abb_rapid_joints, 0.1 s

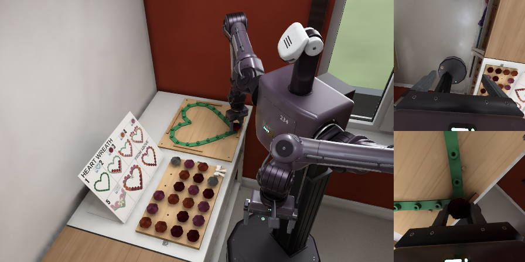R joints 37 122 -135 124 4 -9 -20, -31 -445 30, 0 -1 -100, -100 5 0, 49. L joints 165 50 -141 125 -78 42 -165, 371 259 383, 0 0 -100, 72 -70 0, 110. Torso joints 803. Base. Camera 768 614 1213, -34 -65 -67, -87 50 -4
T_ROB_R: MoveAbsJ [36.7,122.1,-135.4,124.4,3.9,-9.4,-19.8], vmax, fine, tool0;
T_ROB_R: g_MoveTo 48.6;
T_ROB_L: MoveAbsJ [164.9,49.5,-140.9,125.3,-78.3,41.5,-165.0], vmax, fine, tool0;
T_ROB_L: g_MoveTo 110.0;
Set_torso [803.1];
Set_base [0.0,0.0,0.0];

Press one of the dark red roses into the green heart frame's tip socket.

T_ROB_R: MoveAbsJ [37.0,121.3,-135.6,123.9,3.8,-9.2,-19.3], vmax, fine, tool0;
T_ROB_R: g_MoveTo 63.6;
T_ROB_L: MoveAbsJ [165.0,49.3,-140.7,125.1,-78.4,41.9,-165.0], vmax, fine, tool0;
Set_torso [801.9];
